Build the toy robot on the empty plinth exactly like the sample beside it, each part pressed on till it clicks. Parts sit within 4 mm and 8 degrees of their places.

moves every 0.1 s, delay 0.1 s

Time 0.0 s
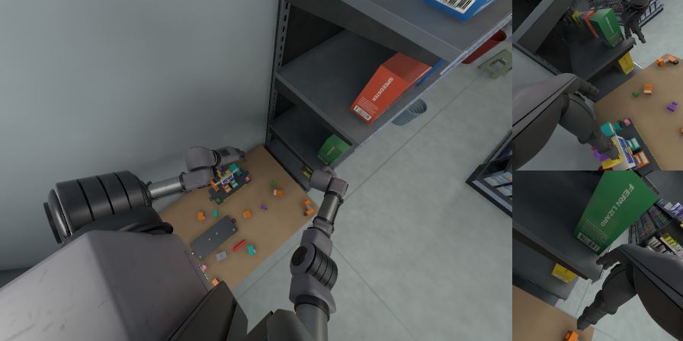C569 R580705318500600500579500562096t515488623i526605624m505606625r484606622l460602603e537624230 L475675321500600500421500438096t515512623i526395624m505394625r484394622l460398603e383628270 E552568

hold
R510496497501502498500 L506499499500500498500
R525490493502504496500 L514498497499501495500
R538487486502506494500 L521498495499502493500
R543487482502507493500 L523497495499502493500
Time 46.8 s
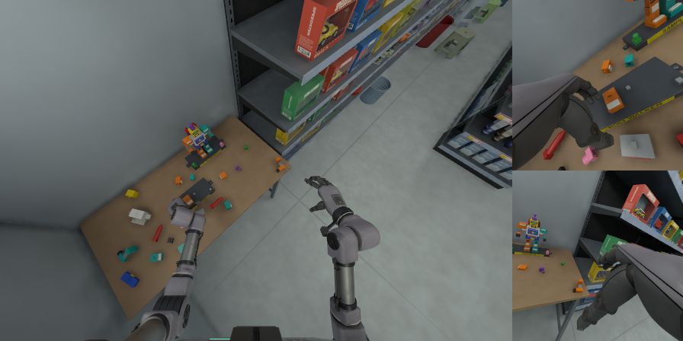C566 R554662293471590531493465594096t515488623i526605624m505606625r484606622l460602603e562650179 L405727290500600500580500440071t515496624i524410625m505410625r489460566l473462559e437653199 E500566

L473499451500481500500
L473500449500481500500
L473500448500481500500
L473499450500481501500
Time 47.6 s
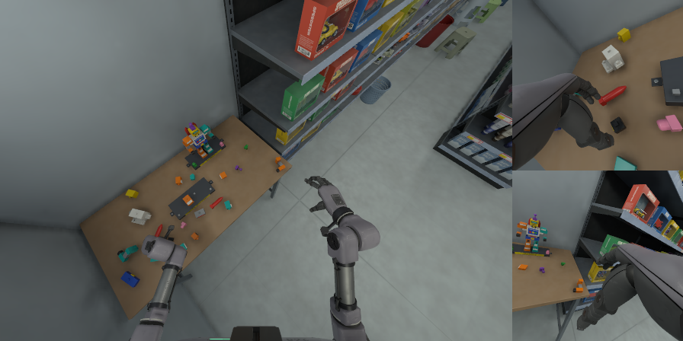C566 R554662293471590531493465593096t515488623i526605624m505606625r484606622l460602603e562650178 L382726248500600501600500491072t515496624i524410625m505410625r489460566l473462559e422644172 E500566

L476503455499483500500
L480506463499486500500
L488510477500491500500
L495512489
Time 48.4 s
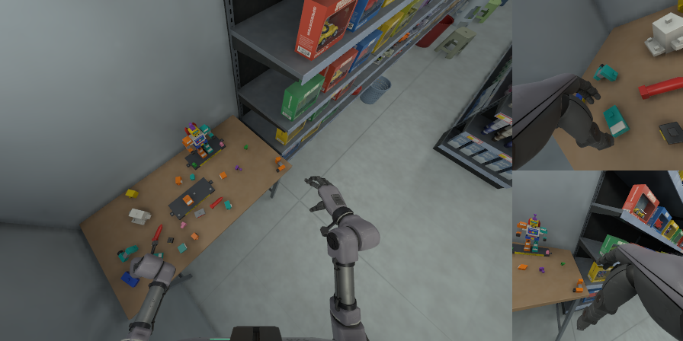C566 R554662293471590531493465593096t515488623i526605624m505606625r484606622l460602603e562650178 L374731232500600501599500512072t515496624i524410625m505410625r489460566l473462559e416640167 E500566

L500500501
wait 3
L501513505
L502525510499499500500t500498500i500503500m500502500
L504527510t500494500i499506500m500505500
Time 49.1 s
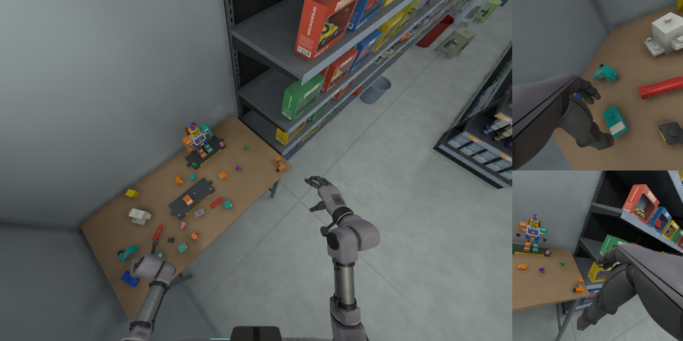C566 R554662293471590531493465594096t515488623i526605624m505606625r484606622l460602603e562650178 L374734233500600500599500512072t515496624i524410625m505410625r489460566l473462559e418643171 E500566

L502520505m500505500
L500511499t500495500i499506500m500505500
Lt500495500i499505500m500505500
Lt500495500i500505500m500505500
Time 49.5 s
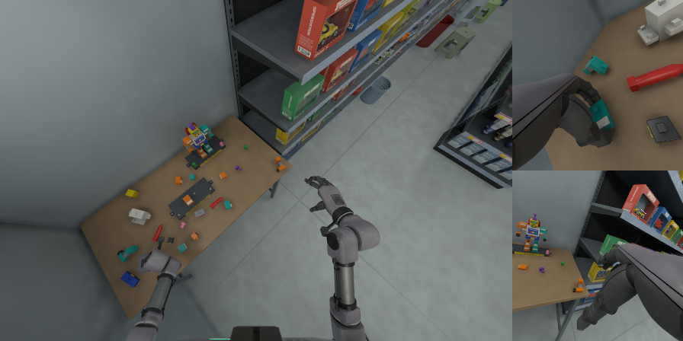C566 R554662293471590531493465593096t515488623i526605624m505606625r484606622l460602603e562650178 L375741235500600500599500513059t515490624i524417625m505416625r489460566l473462559e421645175 E500566

L500500500t500496500i500505500m500505500
Lt500501500i500501500m500505500
Lt500499500m500501500
Lt500492500i500502500m500501500r500500499
L500498500t501486499i500506500m500504499r500500497l500500497
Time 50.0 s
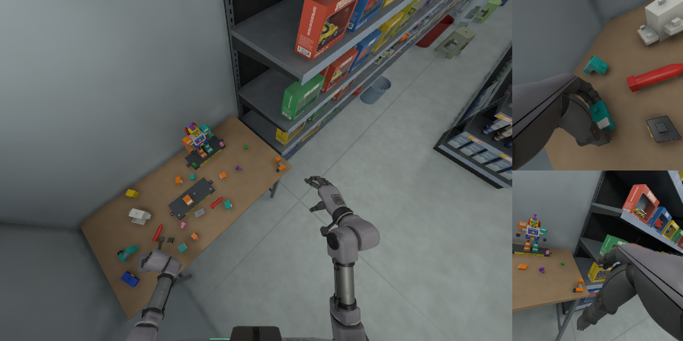C566 R554662293471590531493465593096t515488623i526605624m505606625r484606622l460602603e562650178 L375741235500600500599500513054t515490624i523420625m505421625r489460566l473462559e421645175 E500566

L501488501t501484498i499507499m500506498
L502478505500502500500t501486498i499508499m500507498r500500497
L509478521500507500500t501485498i499509499m500508498r500500497l500500498
L518484539500513500500m500508499l500500498
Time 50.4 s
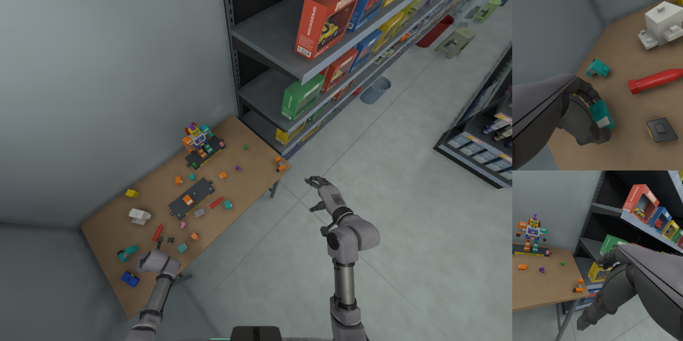C566 R554662293471590531493465593096t515488623i526605624m505606625r484606622l460602603e562650178 L375735237500600500599500511051t515487624i523421625m505420625r489460562l473462556e420644173 E500566

L525490551500516500500r500500497l500500498
L526493554500518500500
L525495553500518500500r500499497l500499498
L525495554500518500500
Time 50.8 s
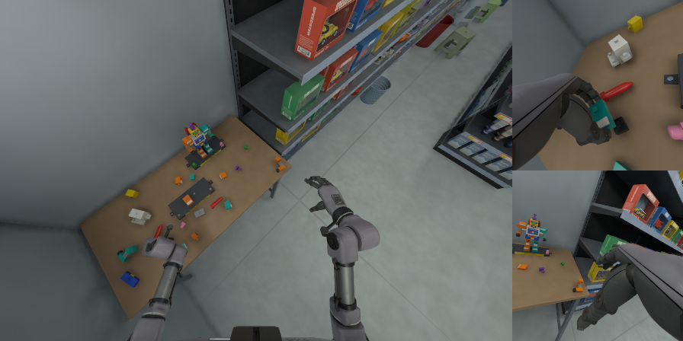C566 R554662293471590531493465593096t515488623i526605624m505606625r484606622l460602603e562650178 L384731254500600499600500491051t515487624i523421625m505420625r489460559l473462554e425648180 E500566

L525495553501518500500
L525495553501518500500r500499499l500499498
L525495551500517500500
L525495553500518500500
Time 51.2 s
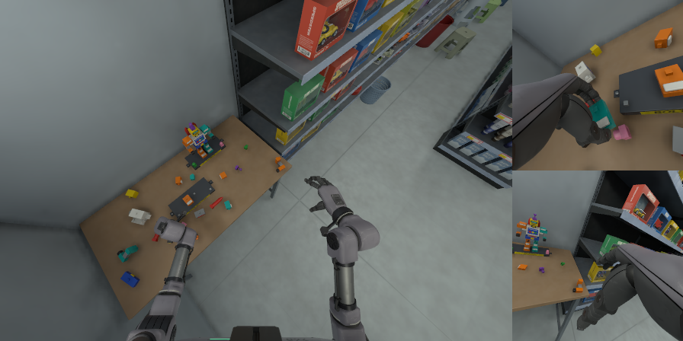C566 R554662293471590531493465593096t515488623i526605624m505606625r484606622l460602603e562650178 L395729279500600500593500463051t515487624i523421625m505420625r488459557l472461552e434652197 E500566

L525495553501518500500r500499499
L525495553501518500500
L525495552500518500500
L524497550500517499500
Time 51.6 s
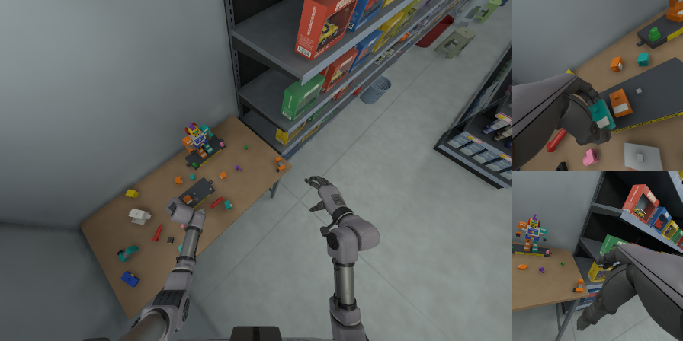C566 R554662293471590531493465593096t515488623i526605624m505606625r484606622l460602603e562650178 L406727301499600500580501440051t515487624i523421625m505420625r488457556l472460551e440653212 E500566

L518504538501513499500
L511512524501508500500
L505515510
L502512503500501500500
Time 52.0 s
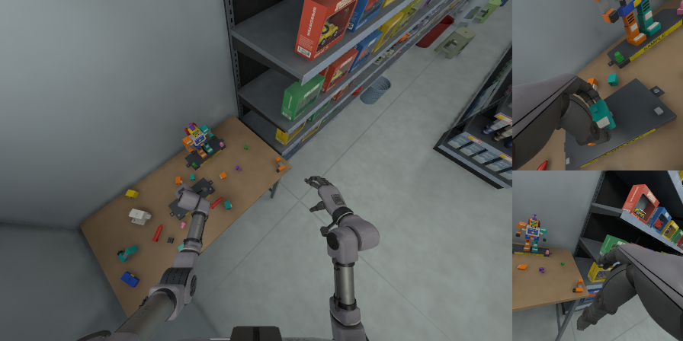C566 R554662293471590531493465593096t515488623i526605624m505606625r484606622l460602603e562650178 L413730315499600500569500428051t515487624i523421625m505420625r488457556l472460551e442651224 E500566

L500506500
hold
hold
hold
hold
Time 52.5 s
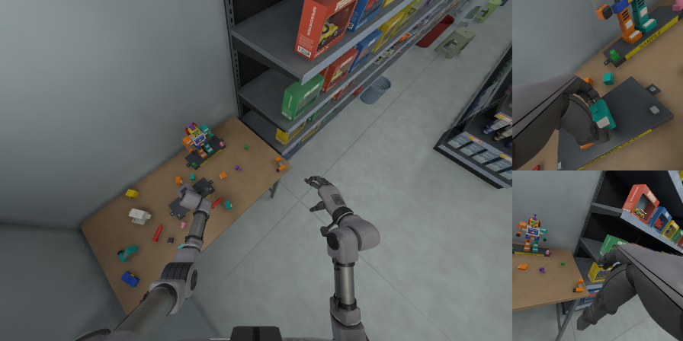C566 R554662293471590531493465593096t515488623i526605624m505606625r484606622l460602603e562650178 L413732316500600500569500427051t515487624i523421625m505420625r488457556l472460551e442651225 E500566

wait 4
L500502500500499499500
L501504500501499499500
L500504500
L500503500
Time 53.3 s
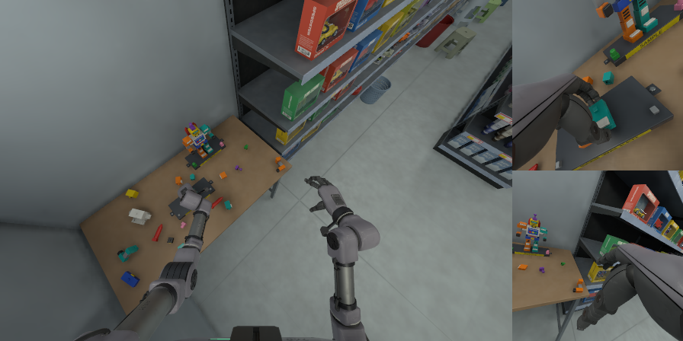C566 R554662293471590531493465593096t515488623i526605624m505606625r484606622l460602603e562650178 L413733316500600501569500428051t515487624i523421625m505420625r488457556l472460551e442650225 E500566

L500503501
L500503501
L500504500
L500504500
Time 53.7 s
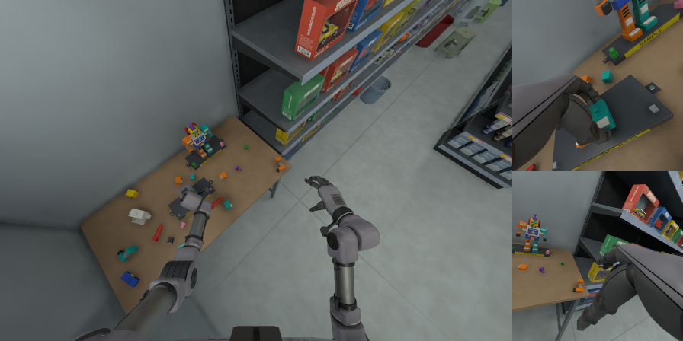C566 R554662293471590531493465593096t515488623i526605624m505606625r484606622l460602603e562650178 L413735316500600501569500428051t515487624i523421625m505420625r488457556l472460551e442650226 E500566

L500503500
L500501500
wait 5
Lt501492499i500504499m500504499
Lt499500500i500501500m500501500
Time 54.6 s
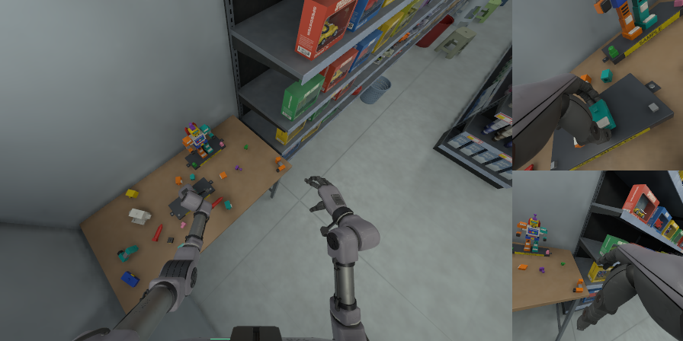C566 R554662293471590531493465593096t515488623i526605624m505606625r484606622l460602603e562650178 L413736316500600501569500428051t515487624i523421625m505420625r488457556l472460551e442650226 E500566

L500501500t500501500i500499500m500499500
Lm500499500
Lt501500500i500499500m500499500
L500500500t500501500i500498500m500498500
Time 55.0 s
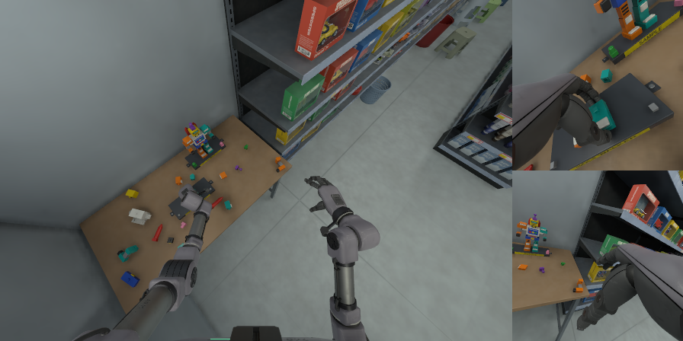C566 R554662293471590531493465593096t515488623i526605624m505606625r484606622l460602603e562650178 L413736316500600501569500428055t515489624i524419625m505419625r488457556l472460551e442650226 E500566

Lt500505500i500495500m500495500
Lt500504500r500502505l500501504
Lt500502500r500501505l501502505
Lr500501505l500502506
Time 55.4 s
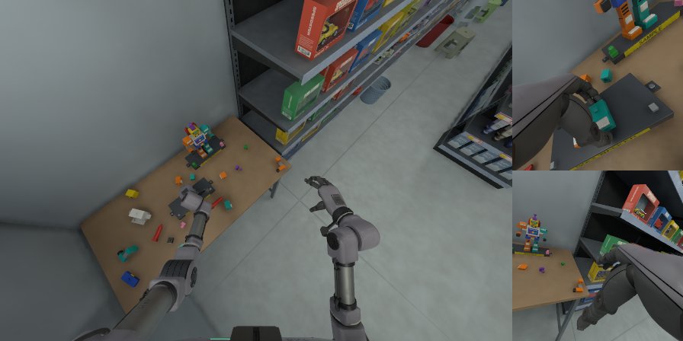C566 R554662293471590531493465593096t515488623i526605624m505606625r484606622l460602603e562650178 L413736316500600501569500428063t515493624i524415625m505414625r488459560l473462554e442650226 E500566

L501495500t500502500i500497500m500497500r500501505l500501505
L502487499r500501505
L506482496m500498500
L513483492
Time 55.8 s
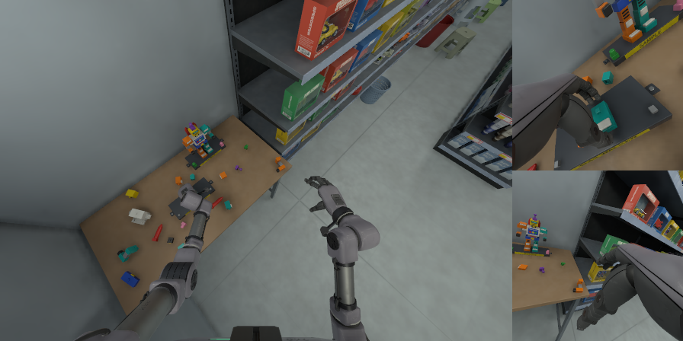C566 R554662293471590531493465593096t515488623i526605624m505606625r484606622l460602603e562650178 L414731315500600501569500428067t515494624i524412625m505412625r489460565l473463559e443651223 E500566

L517486490
L516492490
L511496493
hold
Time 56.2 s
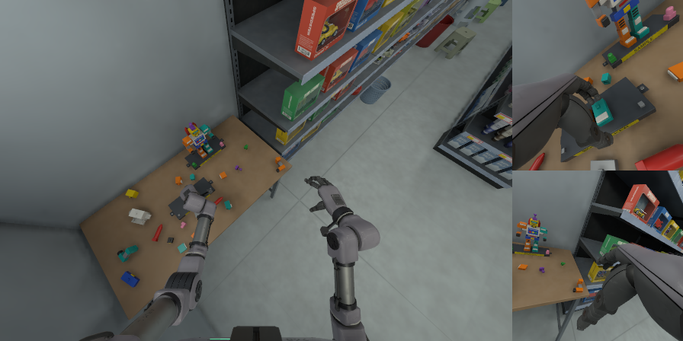C566 R554662293471590531493465593096t515488623i526605624m505606625r484606622l460602603e562650178 L420728312500600501569500428067t515494624i524412625m505412625r489460566l473463559e446652218 E500566

hold
hold
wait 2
L500504501
L500509501
